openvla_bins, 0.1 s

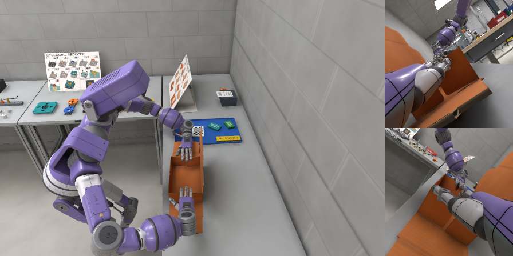R -37 377 1194, -1 55 83, -1 -83 55, 44, tips 77 88 79, 26 142 97, 4 153 102, -17 142 99. L -42 192 1517, 2 100 3, -2 -3 100, 30, tips 56 -103 74, 27 -143 97, 4 -153 102, -18 -146 96. Base. Camera 1093, 0 -78 -62

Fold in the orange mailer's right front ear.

128 128 128 128 128 128 78 128 128 128 128 128 128 128 128 128 127 129 127 128 128 128 128 128 128 40 128 128 128 128 128 128 128 128 128 128 128 128 128 128 128
